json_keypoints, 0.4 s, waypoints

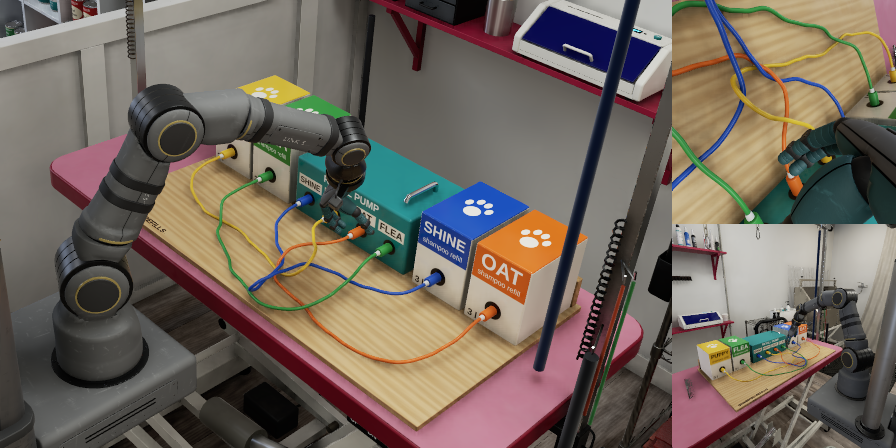R 517 -106 975, 39 -38 -84, 2 91 -41, 64, tips 13 1 105, 18 78 106, 3 78 106. Base. Camera -536 -992 1889, 63 55 -55, 69 -72 7
{"arm": {"points": [470.3, -59.8, 1075.0, 516.2, -144.4, 991.9, 518.0, -67.3, 957.3], "thumb": [12.7, 1.1, 104.8], "index": [18.0, 78.2, 105.7], "middle": [3.3, 78.3, 105.7]}, "base": [0.0, 0.0, 0.000]}

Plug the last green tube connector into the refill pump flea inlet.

{"arm": {"points": [438.0, -64.1, 1114.6, 483.4, -152.0, 1032.6, 485.2, -68.1, 995.2], "thumb": [12.7, -2.7, 104.6], "index": [17.9, 81.9, 105.6], "middle": [3.4, 81.7, 105.5]}, "base": [0.1, 0.0, 0.000]}
